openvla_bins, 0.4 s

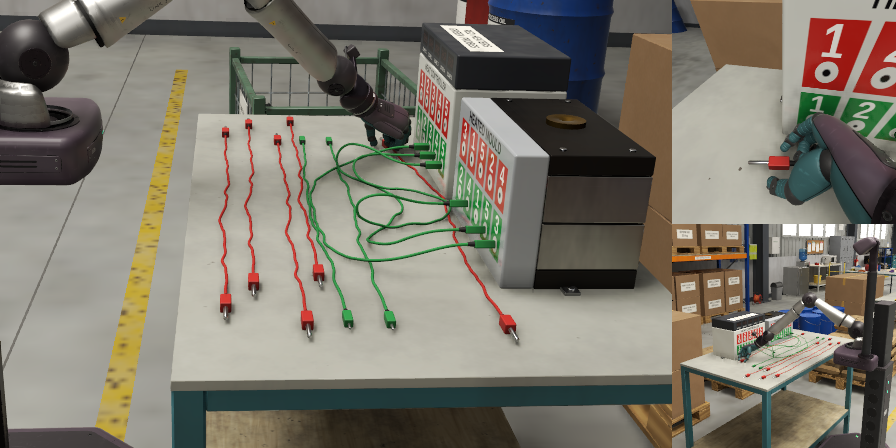R 108 -170 2037, -3 56 83, 100 5 1, 24, tips 15 19 125, 15 72 126, 6 44 74, -10 40 65, -21 39 59. Base. Camera 574, 5 -93 -36

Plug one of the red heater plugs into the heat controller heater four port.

128 128 128 128 128 128 32 129 138 128 129 121 128 128 128 128 128 128 128 128 128 128 128 128 128
